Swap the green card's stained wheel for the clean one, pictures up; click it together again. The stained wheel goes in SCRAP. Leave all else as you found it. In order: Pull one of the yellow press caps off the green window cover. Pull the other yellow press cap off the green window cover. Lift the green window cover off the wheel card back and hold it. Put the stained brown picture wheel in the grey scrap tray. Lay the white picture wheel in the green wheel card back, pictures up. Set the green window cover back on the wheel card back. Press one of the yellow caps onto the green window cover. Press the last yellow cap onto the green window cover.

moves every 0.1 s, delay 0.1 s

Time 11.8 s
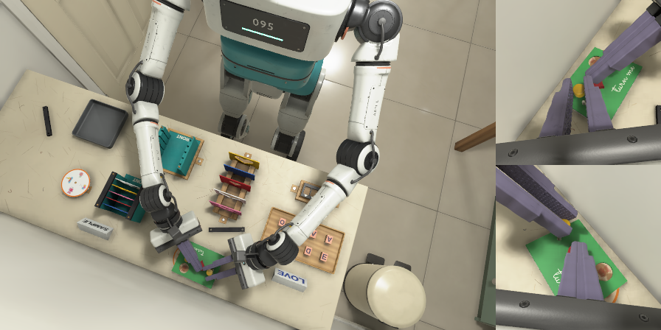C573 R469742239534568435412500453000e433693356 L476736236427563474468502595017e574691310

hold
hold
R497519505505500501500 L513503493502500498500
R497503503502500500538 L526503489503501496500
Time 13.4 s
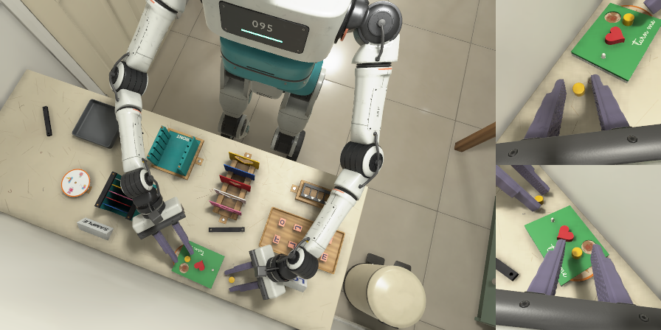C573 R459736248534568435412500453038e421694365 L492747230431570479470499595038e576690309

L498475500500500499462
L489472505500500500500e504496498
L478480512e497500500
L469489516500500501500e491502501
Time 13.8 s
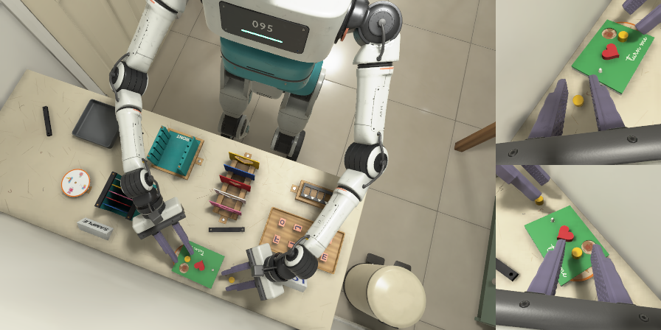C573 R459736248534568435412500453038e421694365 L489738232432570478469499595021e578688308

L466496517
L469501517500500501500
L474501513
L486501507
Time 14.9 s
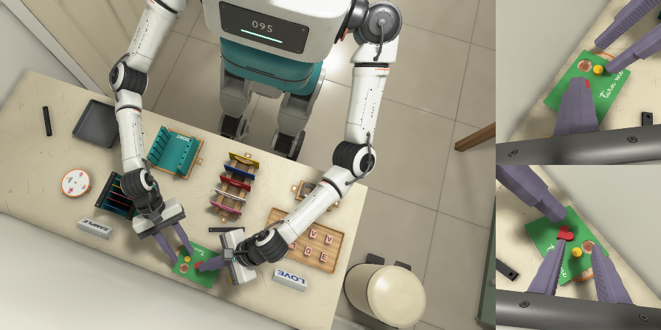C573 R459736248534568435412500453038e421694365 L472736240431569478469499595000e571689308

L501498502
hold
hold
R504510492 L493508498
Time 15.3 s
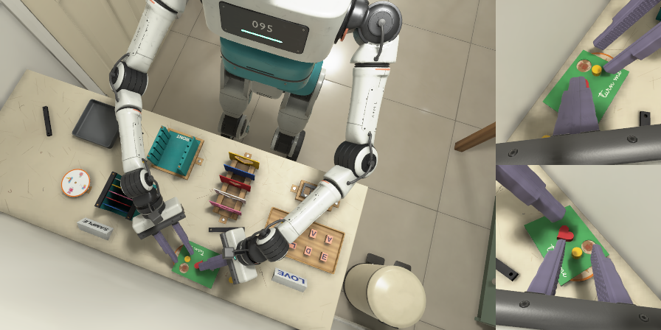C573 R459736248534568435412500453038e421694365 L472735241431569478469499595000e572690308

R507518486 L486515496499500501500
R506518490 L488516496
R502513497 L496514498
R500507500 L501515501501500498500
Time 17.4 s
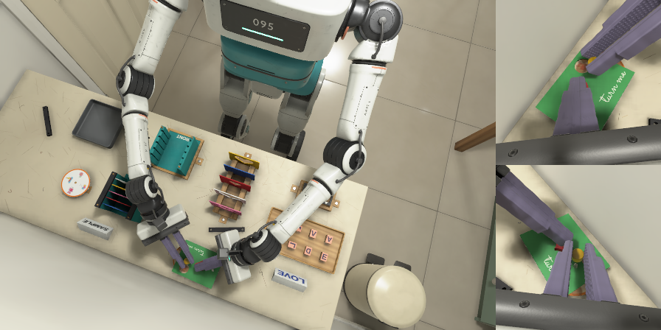C573 R461737242535565432412499453017e426694362 L468742239430568477469500595000e565690310

R498502497500500500500
hold
R499504498
R500504501501501500500 L508533505
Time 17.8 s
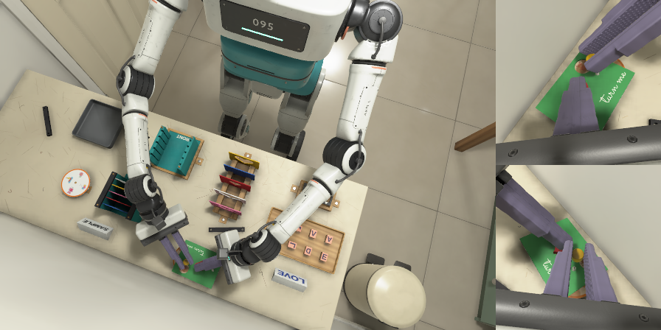C573 R461736242535564432412499453017e426694362 L468742239430568477469500595000e565690310

R501504515503505500500 L505520503502500496500
R503504531504510501500 L503505501501500498540
R504503541504513501500 L503491502501498499540
R504504544504514500500 L505480503500496500540
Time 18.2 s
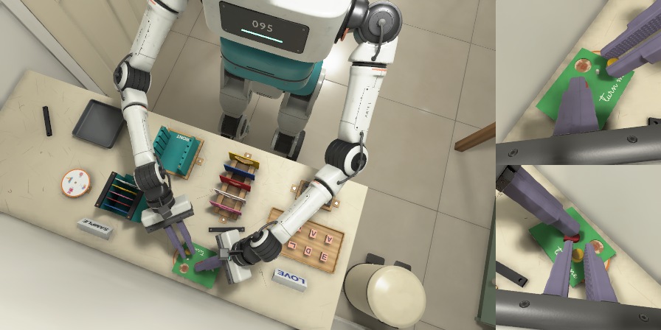C573 R462737252527567431407499463017e422698368 L469742240430568477469500595001e567691310

R504513535504511500500 L508481504499493500534
R503524522503507500500 L510492505500491499500e516507503
R501527510 L505498503501494500500e508506503
R500521503500501500521
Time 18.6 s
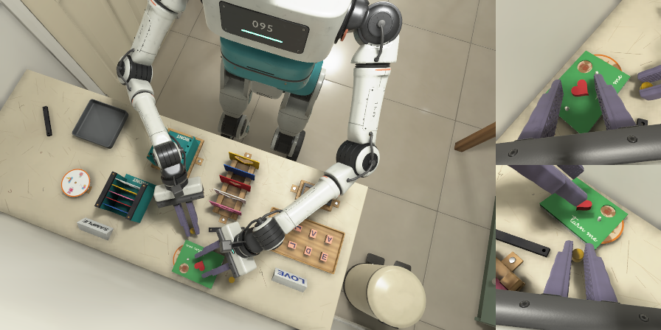C573 R463744265517570431403501477017e420705379 L472736242433568470459500591046e574692310

R500511501
L500501500
R499503500
hold
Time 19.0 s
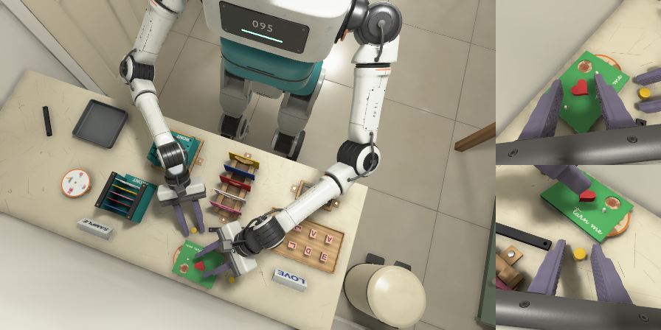C573 R464747265517569430403501477037e421707380 L472736242433568470458500591046e575692310

hold
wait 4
R498490499 L493511496500499499500
R497477499501500501540 L488521493
R494470497503497501540 L491520495
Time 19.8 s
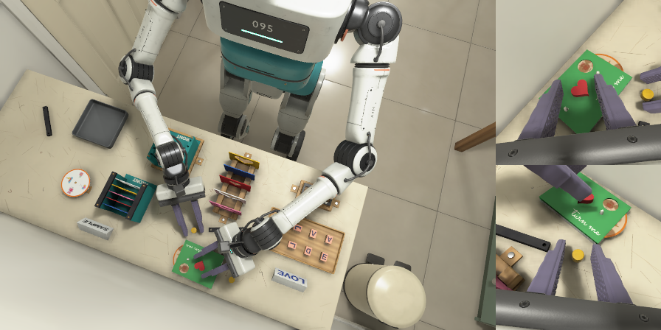C573 R463746265517570430403501477038e420706380 L471738241434568469458500591046e573692310

R489472496506495502540 L498514498
R485479493507493502540 L500507499
R482488492508491502540 L500502500
R482492493508491502533
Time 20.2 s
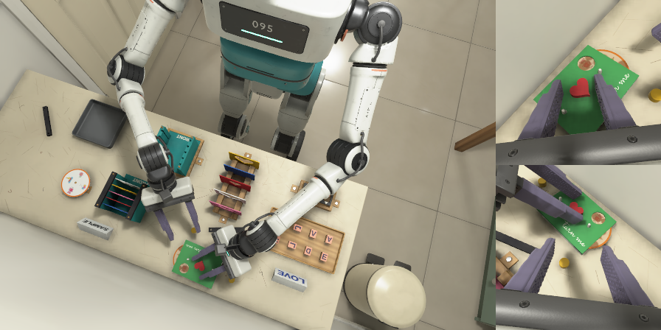C573 R458734263520576438405500469077e417698374 L468744240434568469458500591046e568693311

R486494495507493502500
R493497497504496502500
R498499499
hold
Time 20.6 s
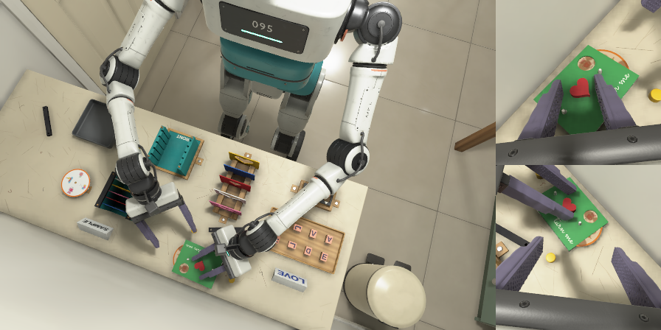C573 R453731261523581447408500461100e416691367 L469744239434568469458500591046e569693311

L500500500500500500460
L500501500500500500460
L500501500500500500460
hold
L499500500500500500460
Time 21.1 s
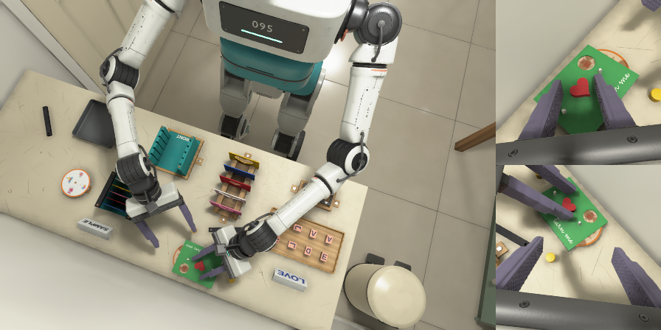C573 R453731261523581447408500461100e416691367 L469744239434568469458500591043e569693311

L500500500500500500490
L500500500500500500490
L500500500500500500490
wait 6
L500499500
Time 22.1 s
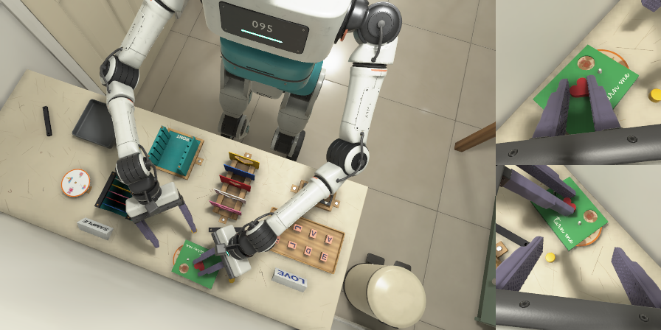C573 R453731261523581447408500461100e416691367 L468744240434568469458500591026e568693311

hold
hold
hold
L500495500
L500489500
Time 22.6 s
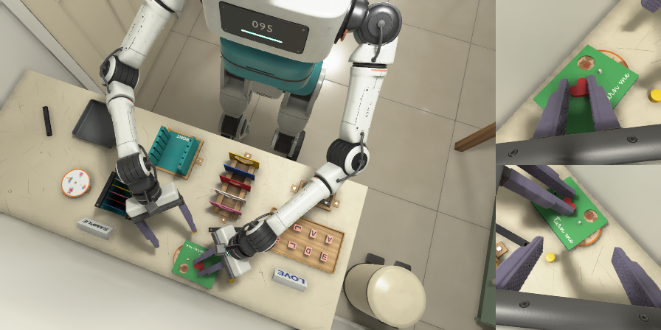C573 R453731261523581447408500461100e416691367 L468744240434568469458500591026e568693311

L501483502
L504479503
L513476501
R500501498 L523476499
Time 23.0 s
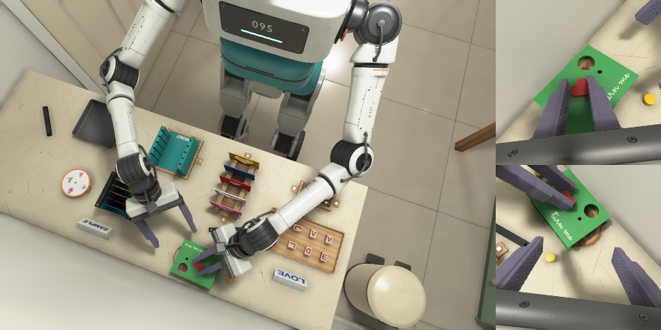C573 R453731261523581447408500461100e416691367 L469737240434568469458500591026e571691310

R504504490 L534482496
R508507482 L541489493
R510510476 L545494492
R511511475 L544495492
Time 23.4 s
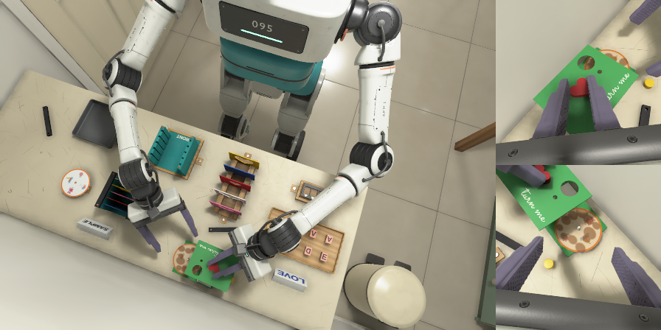C573 R455733257523581447408500461100e419690364 L483729239434568469457500590026e584690309

R510510477 L539495492
R508508481 L531495493
R504504489 L517498497
hold
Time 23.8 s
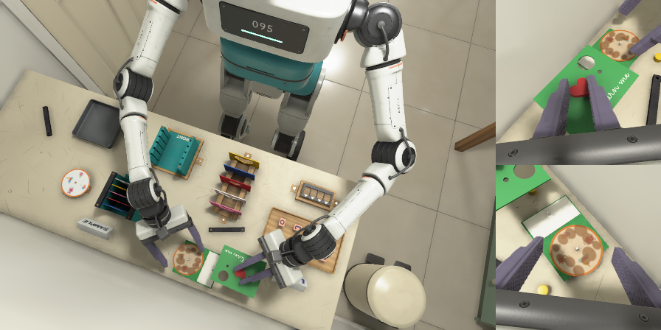C573 R459737248523582447408500461100e428688356 L499726236434568469458500591026e597688311

L499500500
hold
R500502499
R502509495
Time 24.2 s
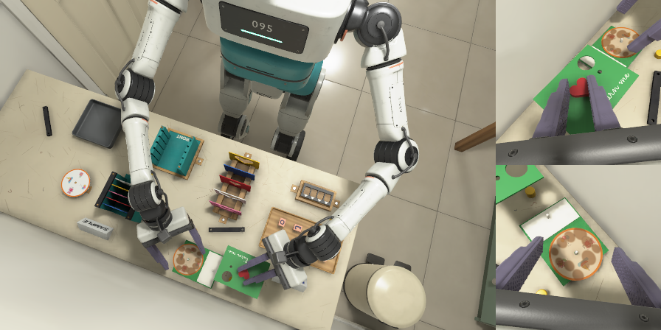C573 R459738246523581447408500461100e429688355 L502726235434568469458500591026e597688311

R504516492499501499500
R504516493
R502513496
R500510498
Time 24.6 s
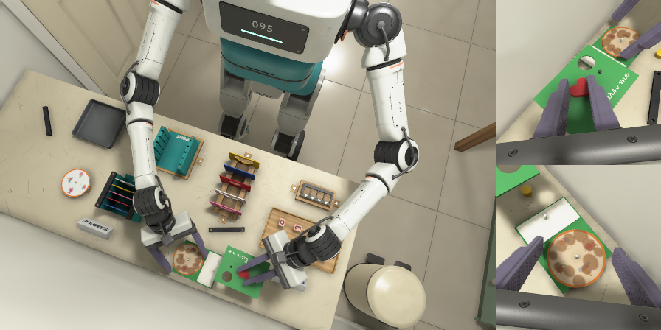C573 R461743243523581446408501462100e432688354 L502726235434568469458500591026e597688311

R500508499
hold
hold
R500503500500500501487
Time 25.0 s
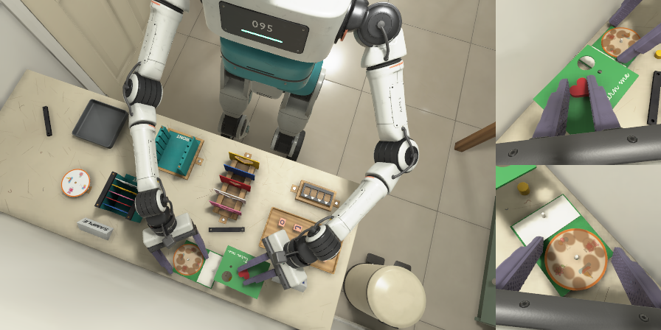C573 R461746243523581445408501462100e434689353 L502726235434568469458500591026e597688311

hold
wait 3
R499503501
hold
hold
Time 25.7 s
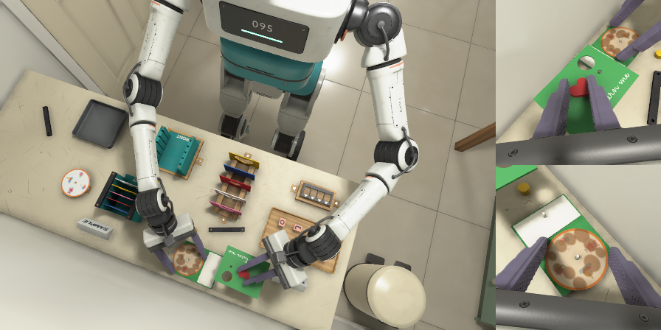C573 R461746242523580445408500461089e434689353 L502726235434568469458500591026e597688311

R499496501
R499488501
R497476504500503500500
R493468509500506500500
R489460512500509500500e482496508
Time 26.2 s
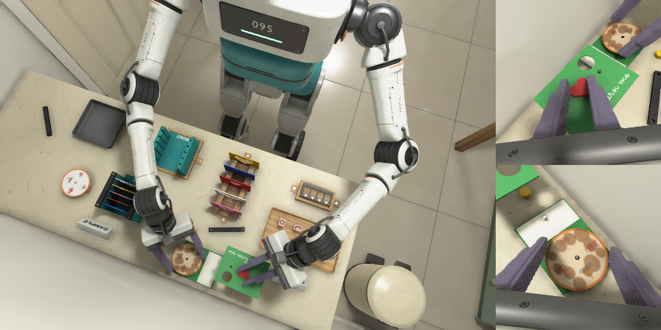C573 R460740243522581445407500463089e431688354 L502726235434568469458500591026e597688311

R487456516500511500500e481495509
R482459523501513500500e479496512
R477465528501516500500
R473477534500517500500
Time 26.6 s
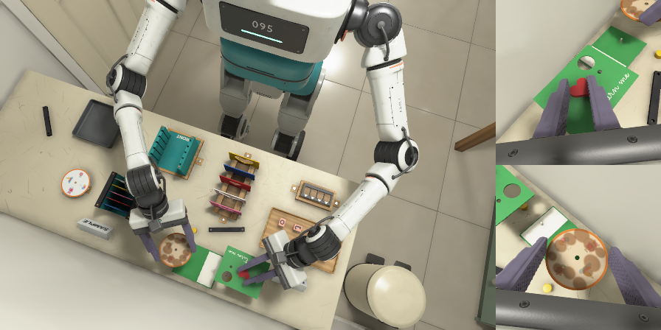C573 R454722251512581442402500479089e422686359 L502726235434568469458500591026e597688311

R470488538500517500500
R469495540501518499500
R469499540501518499500
R469501540501518500500
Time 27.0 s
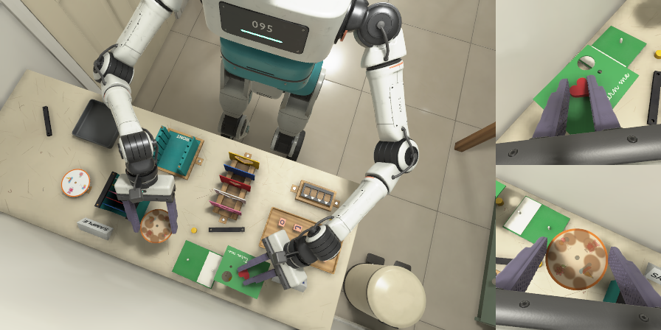C573 R441715267497580441400500506089e412688369 L502726235434568469458500591026e597688311

R469502540501518500500
R469502540501518500500
R469502540501517500500
R470501540501518500500
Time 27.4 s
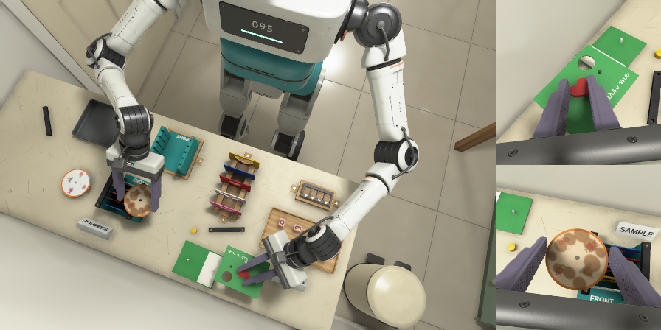C573 R429715282483580443405501530089e404690381 L502726235434568469458500591026e597688311

R470501540501518500500e485493526
R470501540501518500500e483487527
R470501541501518500500e482482527
R471501541501518500500e485484526
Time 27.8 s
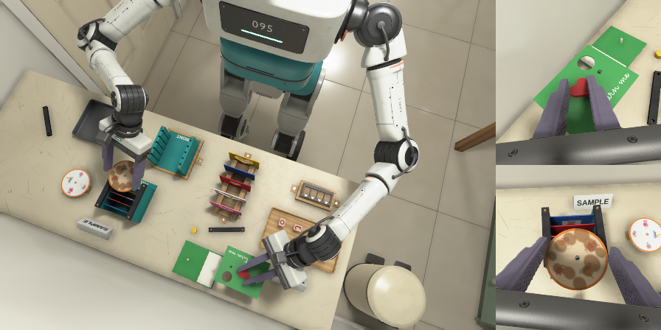C573 R414715302467581451418501557089e397687394 L502726235434568469458500591026e597688311

R471501541501518500500
R470501541501518500500
R470500542500517500500
R471501542500517500500
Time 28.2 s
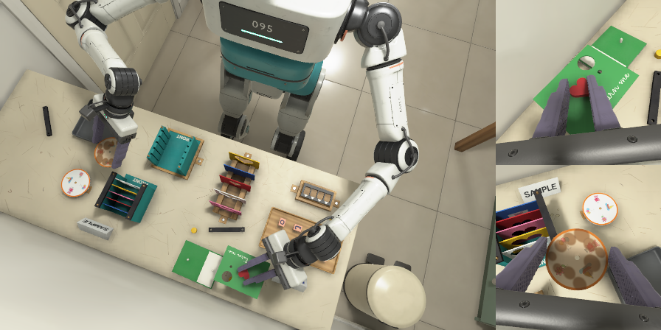C573 R400715320455581462437501578089e391681406 L502726235434568469458500591026e597688311

R471503542501518500500
R473508539501517500500
R475513536501516500500
R478520532501516500500
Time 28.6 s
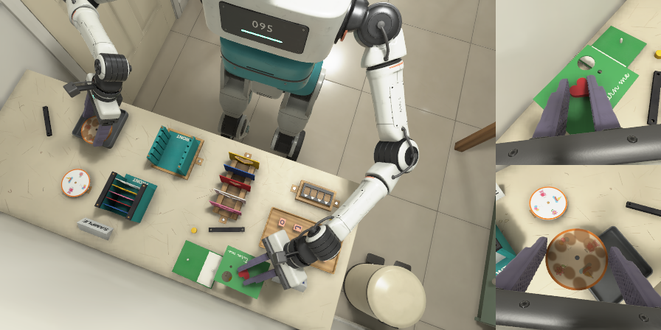C573 R387717339447581475459501591089e388673421 L502726235434568469458500591026e597688311

R481528527501515500500
R485530522500513500500
R489527517500511501500
R494516510500506501500
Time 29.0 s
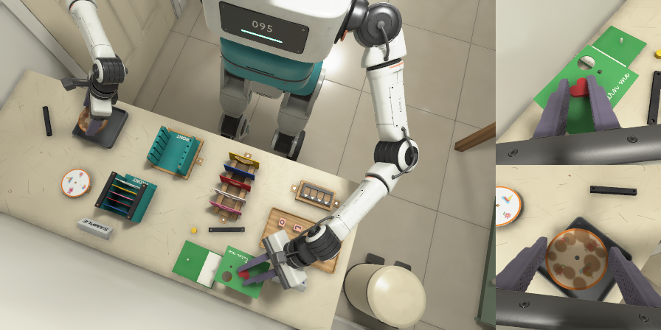C573 R379728351443581488481501598089e388669428 L502726235434568469458500591026e597688311

hold
R500500500
hold
R500502500
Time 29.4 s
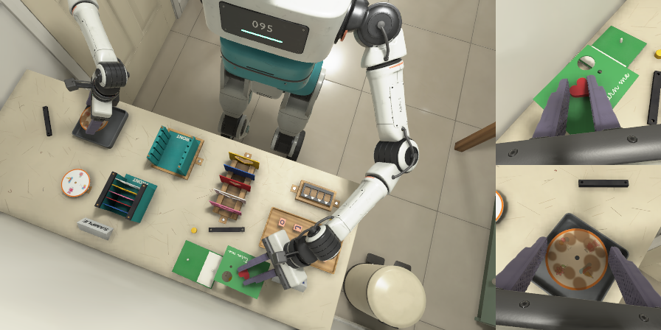C573 R377732353441580491486500599089e388670428 L502726235434568469458500591026e597688311

R499512500501500499500
R498523501
R499527501500500499500
R500525500
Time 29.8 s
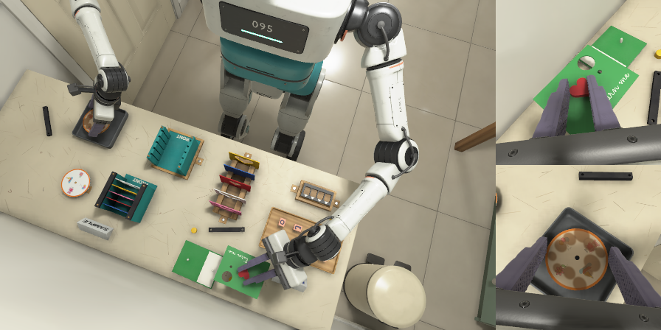C573 R376739354442581492486500599089e389672428 L502726235434568469458500591026e597688311

R500519500
R500512500500500500509
R500506500
hold
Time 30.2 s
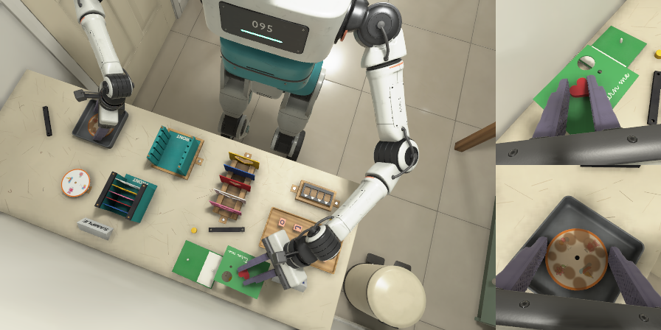C573 R376746354442581492486500599089e390676428 L502726235434568469458500591026e597688311

hold
hold
hold
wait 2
R500486500500499500500
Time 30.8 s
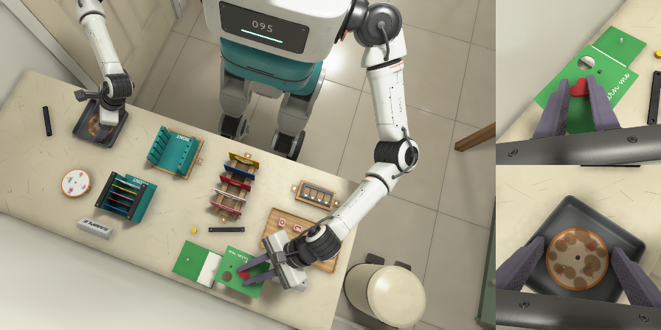C573 R376746354442581492486500599098e390676428 L502726235434568469458500591026e597688311

R500472499500497500500
R499466494499492501500
R497468489499486502500
R495478479498483502500
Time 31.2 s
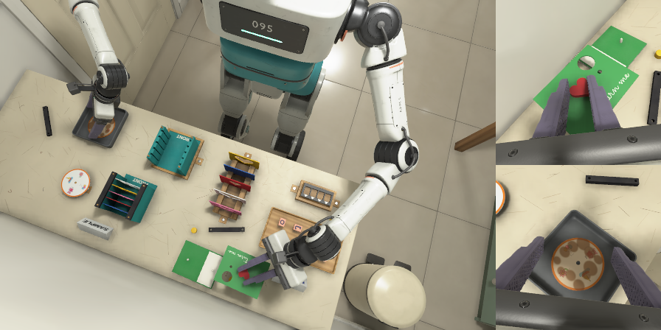C573 R376735352442581486477501597098e388669430 L502726235434568469458500591026e597688311

R493489469498483502509
R491496464498483502500
R491498462498482503500
R491499462498482503500
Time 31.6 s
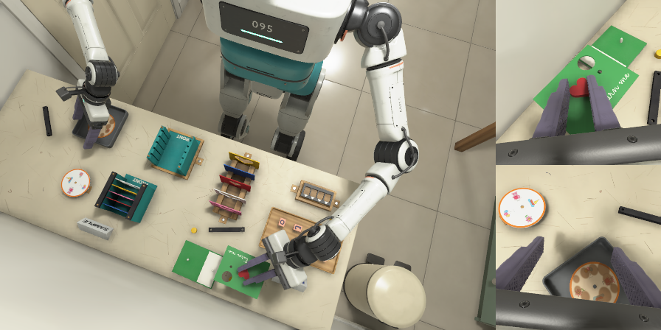C573 R373730338446578469452502588098e388665430 L502726235434568469458500591026e597688311

R492500462498482502500
R492500462497482502500
R492499463497483503500
R493500464498483503500e500507489
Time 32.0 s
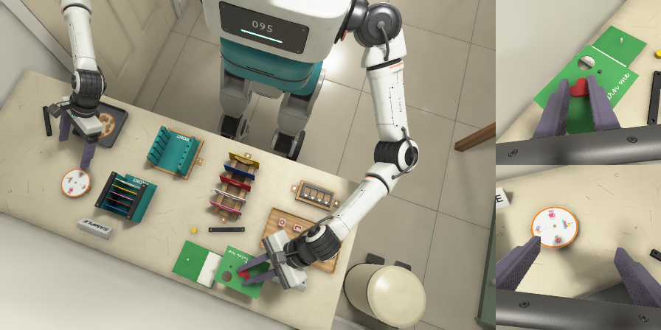C573 R369730321454575453430502571107e388670427 L502726235434568469458500591026e597688311

R493501465498483502500
R494502469498483502500
R496503475498484502500
R498505485498486502500
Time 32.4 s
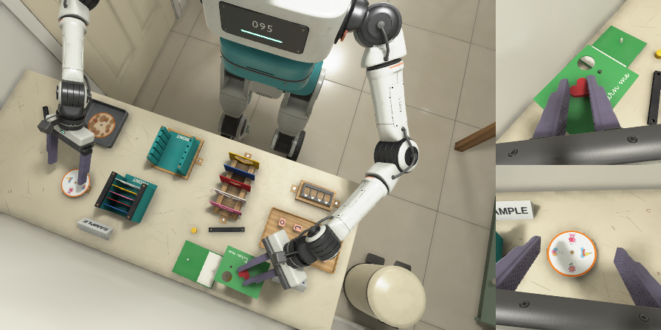C573 R367731306465572440414501551107e388673422 L502726235434568469458500591026e597688311

R499507494498488502500
R500504499499493501500
R500501500
hold
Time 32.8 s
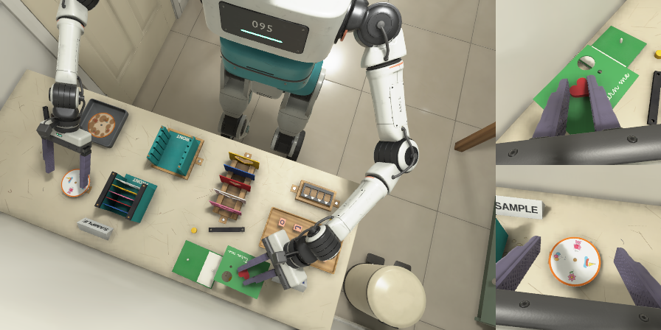C573 R367733304473571434407500538107e388673422 L502726235434568469458500591026e597688311

hold
R499510497500500500495
R498520494499500500500
R498522495
R498518497
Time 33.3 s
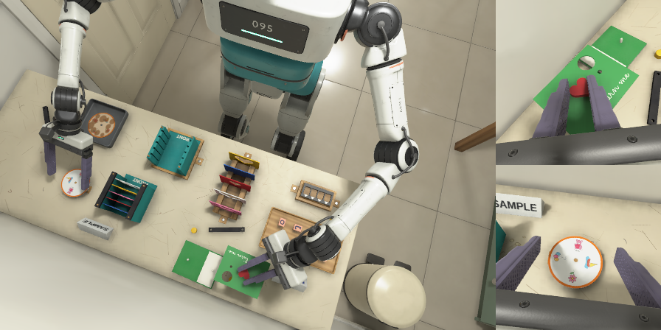C573 R366737302473570434407500538107e389676420 L502726235434568469458500591026e597688311

R500513498
R500510500
hold
hold
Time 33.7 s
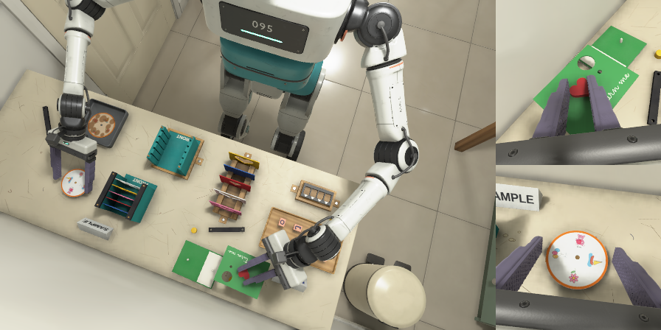C573 R366743301473570434407500538102e390679419 L502726235434568469458500591026e597688311

R500500500
R500500500500500500485
hold
hold
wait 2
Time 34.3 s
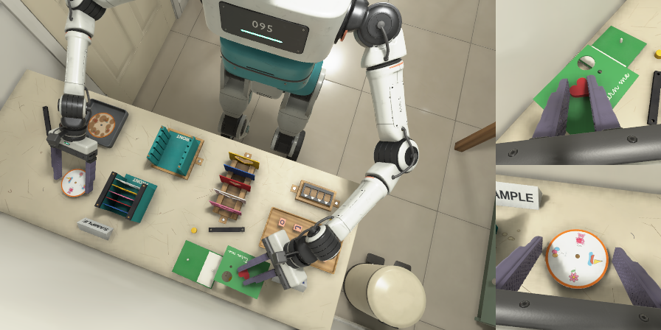C573 R366744301473570434407500538101e391680419 L502726235434568469458500591026e597688311

hold
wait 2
R502488498500499500500
R505474496500498500500
R511462493500497500500
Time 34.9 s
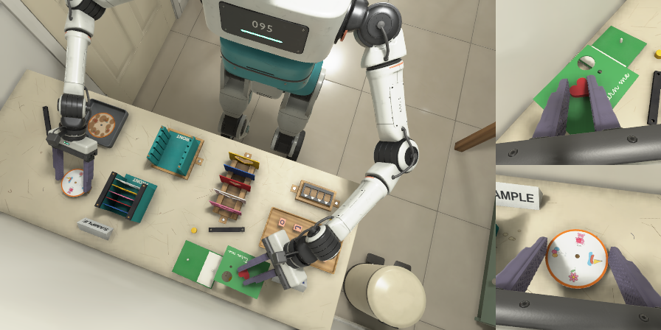C573 R366742301473570434407500537089e390679419 L502726235434568469458500591026e597688311

R516458490500496500500
R522458486500494500500
R528463483500493500500
R534472479500491500500
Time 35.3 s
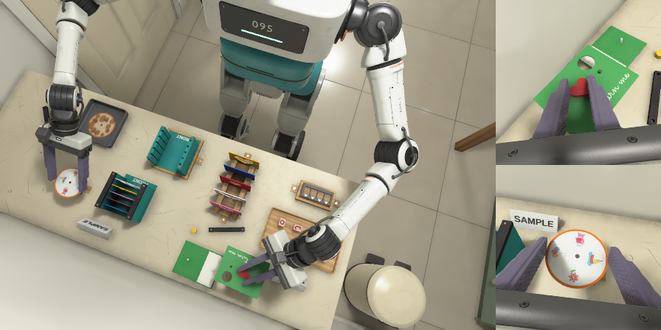C573 R373724297478570432405500531089e388674418 L502726235434568469458500591026e597688311

R539482476500490500500
R543491473500490500500
R544496472500490500500e506510471
R543499473500490500500e507508472
